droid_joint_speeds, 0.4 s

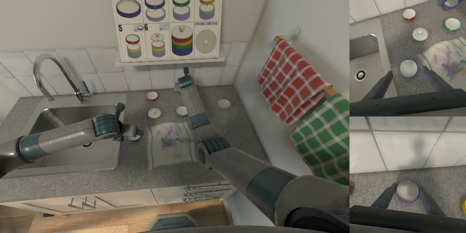R joints 37 -9 -7 64 -19 -69 27, 837 -147 946, 58 -16 -80, -26 -97 0, 75. L joints 48 44 -76 124 32 -82 67, 552 173 979, 45 -8 -89, -17 -99 0, 99. Torso joints 915. Base. Head -5 52. Camera 131 -5 1632, 61 -5 -79, -9 -100 0

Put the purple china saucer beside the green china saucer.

[-0.10, -0.15, -0.10, 0.07, -0.17, -0.05, 0.14, 0.46, 0.00, 0.00, 0.00, 0.00, 0.00, 0.00, 0.00, 0.23, 0.000, 0.000, 0.000, 0.000, 0.00, 0.00]
